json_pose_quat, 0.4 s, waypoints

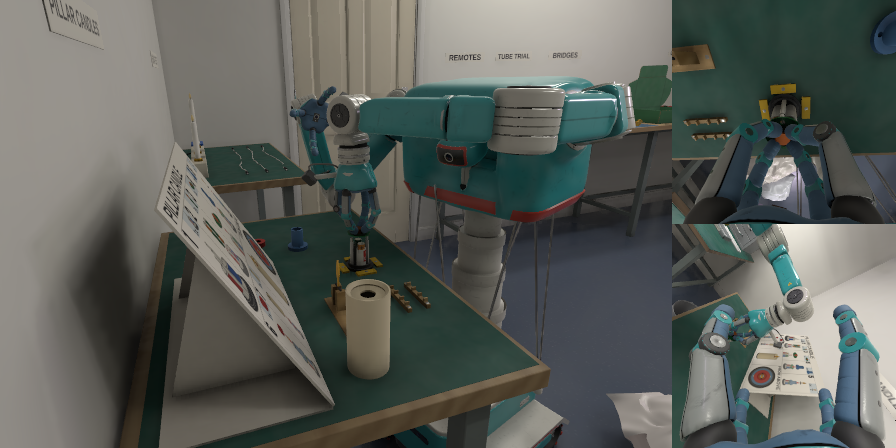R 409 -159 267, 35 93 -7, 90 -32 31, 126, tips 0 -73 123, 72 0 123, 0 72 123, -72 0 123. L 476 48 86, -1 5 -100, 39 -92 -5, 12, tips 0 11 120, 12 0 122, 0 -15 122, -13 0 122. Camera 941 646 366, -54 -77 -34, -82 58 -3
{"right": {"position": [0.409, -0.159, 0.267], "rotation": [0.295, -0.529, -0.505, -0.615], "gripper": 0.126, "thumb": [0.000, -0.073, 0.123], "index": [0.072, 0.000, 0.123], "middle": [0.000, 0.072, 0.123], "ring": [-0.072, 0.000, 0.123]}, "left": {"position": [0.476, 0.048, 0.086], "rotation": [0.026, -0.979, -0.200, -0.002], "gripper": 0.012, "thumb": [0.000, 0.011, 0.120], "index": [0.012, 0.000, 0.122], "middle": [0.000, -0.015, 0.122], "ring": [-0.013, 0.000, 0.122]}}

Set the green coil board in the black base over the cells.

{"left": {"position": [0.477, 0.049, 0.077], "rotation": [0.026, -0.980, -0.196, -0.003], "gripper": 0.000, "thumb": [0.000, 0.006, 0.117], "index": [-0.006, -0.002, 0.111], "middle": [0.000, 0.003, 0.112], "ring": [0.006, -0.002, 0.111]}}
